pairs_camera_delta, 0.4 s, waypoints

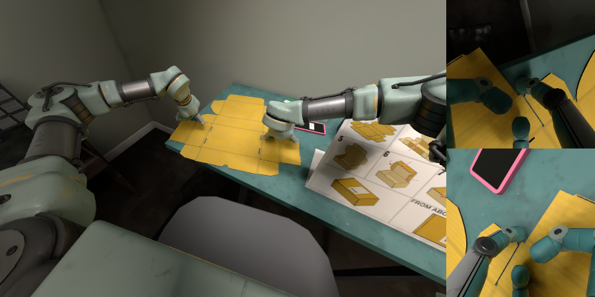R 247 -63 625, 39 11 91, -20 98 -4, 11, tips 0 -3 148, 16 10 108, -17 9 108. L -128 -140 689, 10 27 96, 21 -95 25, 11, tips 0 2 148, 16 -9 108, -17 -9 108. Base. Head 17 49. Camera 442, 0 -66 -75

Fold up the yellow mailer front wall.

R: position x=-16 y=+14 z=-11 rotation rx=-0.3 ry=+0.0 rz=+0.0 grip=-1 thumb thumb_x=+0 thumb_y=+4 thumb_z=-1 index index_x=+0 index_y=+0 index_z=+0 middle middle_x=+0 middle_y=+0 middle_z=+1 | L: position x=-17 y=+33 z=-27 rotation rx=-5.0 ry=-0.9 rz=+0.7 grip=+1 thumb thumb_x=+0 thumb_y=-5 thumb_z=-2 index index_x=+0 index_y=+0 index_z=+0 middle middle_x=+0 middle_y=+0 middle_z=+0 | base forward=+0 left=+0 turn_left=+0.0
